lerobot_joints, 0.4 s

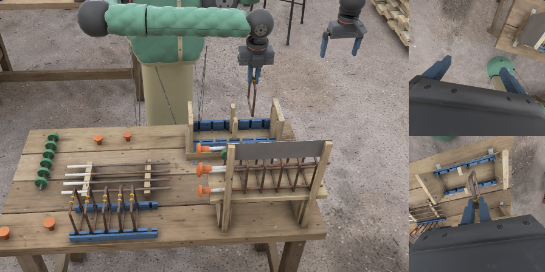R joints 110 4 -93 87 -70 89 -94, 685 259 325, -1 0 -100, 5 100 0, 11. L joints 12 105 0 114 109 -95 23, 556 606 330, 0 0 -100, 0 -100 0, 110. Torso joints 612. Base. Camera 1837 -66 1154, -73 10 -68, 13 99 2
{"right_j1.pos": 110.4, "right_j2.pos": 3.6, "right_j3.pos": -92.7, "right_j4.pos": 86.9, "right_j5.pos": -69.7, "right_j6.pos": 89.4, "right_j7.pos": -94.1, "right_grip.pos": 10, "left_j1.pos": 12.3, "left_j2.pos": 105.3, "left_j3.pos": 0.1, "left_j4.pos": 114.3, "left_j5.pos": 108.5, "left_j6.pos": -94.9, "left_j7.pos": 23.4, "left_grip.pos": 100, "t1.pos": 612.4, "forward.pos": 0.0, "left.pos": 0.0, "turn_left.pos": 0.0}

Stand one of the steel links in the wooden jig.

{"right_j1.pos": 108.5, "right_j2.pos": -3.0, "right_j3.pos": -93.2, "right_j4.pos": 82.6, "right_j5.pos": -71.4, "right_j6.pos": 87.7, "right_j7.pos": -92.1, "right_grip.pos": 0, "left_j1.pos": 11.9, "left_j2.pos": 105.4, "left_j3.pos": 0.4, "left_j4.pos": 114.3, "left_j5.pos": 108.7, "left_j6.pos": -94.8, "left_j7.pos": 23.6, "left_grip.pos": 100, "t1.pos": 612.0, "forward.pos": 0.0, "left.pos": 0.2, "turn_left.pos": 0.0}
